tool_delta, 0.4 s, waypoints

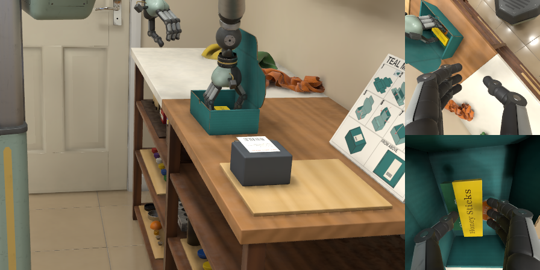R 97 568 1950, 2 99 11, -97 4 -26, 55, tips 0 -37 145, 23 35 147, 0 36 147, -23 35 147. L -102 402 2211, 40 86 -31, -68 50 54, 40, tips 0 30 145, 23 -28 146, 0 -28 147, -23 -28 146. Base. Camera 1489, 2 32 95, 100 -5 0

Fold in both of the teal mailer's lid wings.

R501518409500499509501t500500500i500500500m500500500r500500500 L500500500500500500501t500500500i500500500m500499500r500500501 B500500500
